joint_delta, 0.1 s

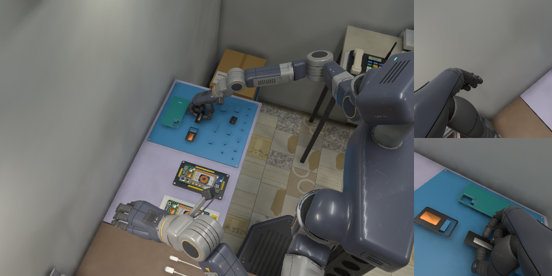R joints 46 65 -96 72 68 -38 25, 602 -168 826, -5 27 -96, 98 18 0, 10, tips 18 28 106, 18 63 108, 7 44 73, -10 40 65, -21 39 59. L joints 92 85 -57 110 82 -73 17, 453 389 1157, 26 0 -97, -97 0 -26, 96, tips 15 12 123, 21 -106 124, 4 -106 125, -12 -107 122, -28 -104 102. Torso joints 584. Base. Camera 195 613 2029, 23 -50 -84, -88 -48 4

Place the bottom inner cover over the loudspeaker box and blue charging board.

R501515500510507493510499t500501499i500499500m500500498r500500498l500500498 L500501501500501500500500 B500500500
